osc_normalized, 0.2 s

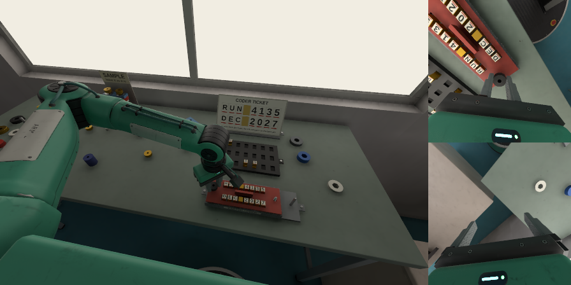R 428 -549 231, 0 -1 -100, 58 81 -1, 110. L 419 63 56, 1 0 -100, -64 77 0, 27. Base. Camera 133 11 563, 69 12 -72, 17 -99 0

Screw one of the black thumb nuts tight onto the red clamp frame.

[0.000, 0.000, 0.000, 0.000, 0.000, 0.000, -1.00, 0.000, 0.000, 0.009, 0.002, -0.001, -0.180, 0.58, 0.000, 0.000, 0.000]
